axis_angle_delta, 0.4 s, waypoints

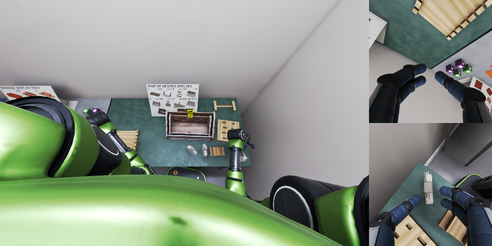R 365 -342 167, -31 -36 -88, -80 60 4, 32, tips 0 -25 146, 12 24 147, -12 24 147. L 301 573 317, 45 30 -84, -68 73 -11, 14, tips 0 16 145, 12 -16 147, -12 -15 147. Base. Camera 91 13 1021, 41 9 -91, 21 -98 0

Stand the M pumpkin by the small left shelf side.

right position: -1.2 -2.2 -0.5; rotation: -0.68 0.10 -0.72 3.0; gripper: 3.2; thumb: 0.0 0.0 0.0; index: 0.0 0.0 0.0; middle: 0.0 0.0 0.0
left gripper: 1.5; thumb: 0.0 0.0 0.0; middle: 0.0 0.0 0.0
base: 0.0 0.0 0.0
